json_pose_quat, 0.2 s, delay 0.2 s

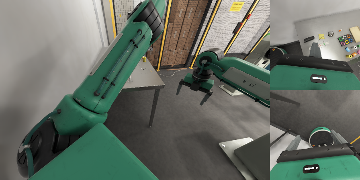R 576 54 955, 0 0 -100, 0 -100 0, 110. L 682 530 1236, -25 63 -74, 93 36 0, 0. Camera 122 56 1295, 59 49 -64, 64 -77 0
{"right": {"position": [0.576, 0.054, 0.955], "rotation": [0.001, 1.000, 0.000, -0.001], "gripper": 0.110}, "left": {"position": [0.682, 0.530, 1.236], "rotation": [0.300, -0.526, -0.770, -0.203], "gripper": 0.000}}

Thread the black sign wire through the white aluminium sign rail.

{"right": {"rotation": [0.000, 1.000, 0.000, -0.001]}, "left": {"position": [0.678, 0.596, 1.235], "rotation": [0.382, -0.499, -0.733, -0.260]}}
